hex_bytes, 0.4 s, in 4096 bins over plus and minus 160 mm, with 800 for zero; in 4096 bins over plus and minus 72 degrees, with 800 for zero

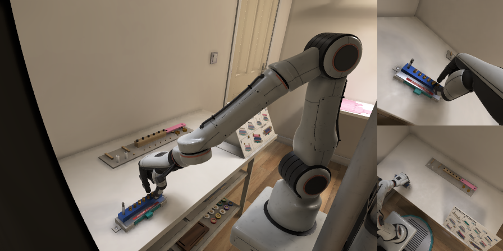R -93 543 626, -6 99 10, -76 -11 64, 5, tips 21 48 177, 22 86 178, 9 63 101, -14 56 91, -30 56 83. Base. Camera 1406, 3 41 91, 100 -7 0

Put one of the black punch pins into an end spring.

8007FD7BB800800800F588008008008008008007FF7F181F8018048177FE7FD81D800800800
